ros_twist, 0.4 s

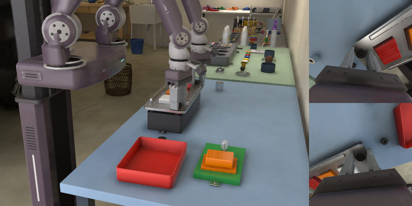R 399 -62 103, -1 0 -100, -30 -95 0, 38. L 412 242 103, -1 -1 -100, -74 -68 1, 38. Base. Camera 621 -1135 491, -26 91 -33, 96 27 0

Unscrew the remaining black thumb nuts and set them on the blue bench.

right_twist: {linear: {x: 0.001, y: -0.001, z: 0.001}, angular: {x: 0.00, y: 0.00, z: -1.87}}
right_gripper: {position: 0.038}
left_twist: {linear: {x: 0.000, y: -0.001, z: 0.000}, angular: {x: -0.01, y: 0.00, z: -1.87}}
left_gripper: {position: 0.038}
cmd_vel: {linear: {x: 0.000, y: 0.000}, angular: {z: 0.000}}
